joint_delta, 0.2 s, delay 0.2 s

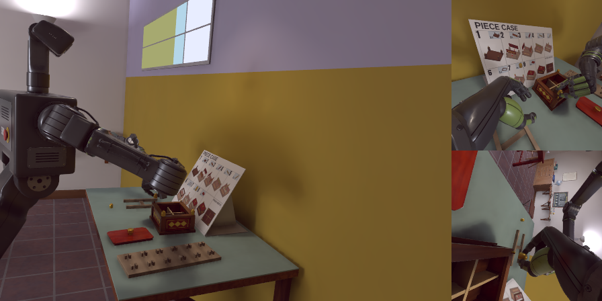R joints 61 43 -80 100 -71 40 67, 460 -23 108, 53 48 -70, -67 74 0, 5, tips 15 31 124, 16 56 125, 6 46 63, -10 42 56, -22 41 51. L joints 54 44 -60 79 115 -54 -8, 513 119 138, -38 -60 -70, -83 56 -3, 34, tips 15 -22 125, 23 -71 126, 6 -71 126, -10 -40 66, -22 -39 60. Torso joints 455. Base. Camera -259 -1228 535, 66 73 -15, 75 -66 10

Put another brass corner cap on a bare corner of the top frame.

R497499500496501499497495t502513496i501491497m500500500r500501499l500500500 Lt500501500i500500500m500500500r500500500l500500500 B500500500
